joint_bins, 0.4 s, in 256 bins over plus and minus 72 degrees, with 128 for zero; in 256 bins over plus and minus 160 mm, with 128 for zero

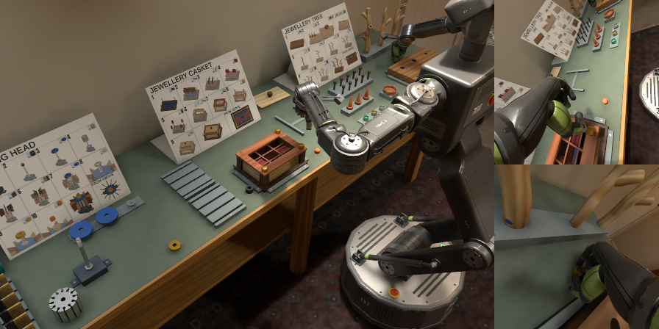R joints 86 56 -120 63 61 -44 79, 572 -539 -2, 0 0 -100, 68 -74 0, 8, tips 18 30 105, 18 62 107, 7 44 72, -10 41 64, -21 40 58. L joints 107 96 -107 124 105 -57 -26, 353 322 159, 0 -1 -100, -64 77 -1, 16, tips 17 -25 107, 18 -69 107, 6 -43 74, -10 -41 66, -21 -39 60. Torso joints 395. Base. Camera -480 1329 1125, 57 -49 -67, -66 -75 -1

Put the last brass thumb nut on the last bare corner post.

138 134 131 137 129 117 121 0 128 130 128 128 126 128 128 128 125 128 128 125 128 128 126 128 128 128 128 128 128 128 42 128 128 128 128 128 128 128 128 128 128 128 128 128 128 128 128 128 128 128
